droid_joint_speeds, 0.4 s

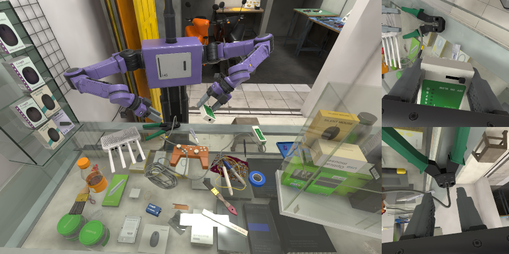R joints 82 64 101 114 -37 -80 -31, 441 -123 1082, -9 66 -74, -99 -13 0, 34. L joints 122 54 62 108 -22 -67 55, 477 100 1129, -3 -64 -77, -1 77 -64, 63. Torso joints 812. Base. Camera 1117 -86 1608, -73 13 -67, 19 98 -1

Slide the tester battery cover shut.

[0.01, 0.00, -0.01, 0.00, 0.00, 0.00, 0.00, 0.64, 0.16, -0.58, -0.30, -0.14, -0.32, -0.33, 0.36, 0.44, 0.000, 0.000, 0.000, 0.000]
